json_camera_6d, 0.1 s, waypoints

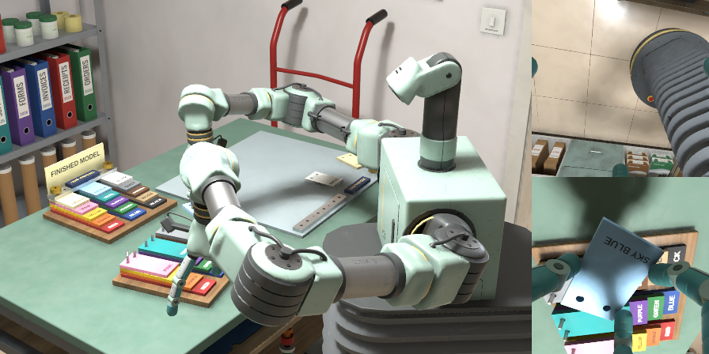R -139 59 1940, 6 93 36, 53 27 -80, 60, tips 0 -45 147, 27 20 146, -28 20 146. L -87 201 1424, 1 90 43, -3 -43 90, 142, tips 0 82 147, 71 -41 147, -71 -41 147. Base. Camera 1840, -1 -90 -43
{"right": {"position": [-0.139, 0.059, 1.940], "rotation": [0.843, -0.243, 0.480, 0.535, 0.274, -0.800], "gripper": 0.060, "thumb": [0.000, -0.045, 0.147], "index": [0.027, 0.020, 0.146], "middle": [-0.028, 0.020, 0.146]}, "left": {"position": [-0.087, 0.201, 1.424], "rotation": [-0.999, 0.026, -0.023, -0.032, -0.426, 0.904], "gripper": 0.142, "thumb": [0.000, 0.082, 0.147], "index": [0.071, -0.041, 0.147], "middle": [-0.071, -0.041, 0.147]}, "base": [0.000, 0.000, 0.000]}

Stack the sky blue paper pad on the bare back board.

{"right": {"position": [-0.186, 0.078, 1.903], "rotation": [0.991, -0.067, 0.114, 0.130, 0.340, -0.931], "gripper": 0.046, "thumb": [0.000, -0.038, 0.146], "index": [0.027, 0.016, 0.145], "middle": [-0.029, 0.016, 0.146]}, "left": {"position": [-0.086, 0.201, 1.425], "rotation": [-0.999, 0.025, -0.023, -0.031, -0.427, 0.903], "gripper": 0.142, "thumb": [0.000, 0.082, 0.147], "index": [0.071, -0.041, 0.147], "middle": [-0.071, -0.041, 0.147]}, "base": [0.000, 0.001, -0.001]}
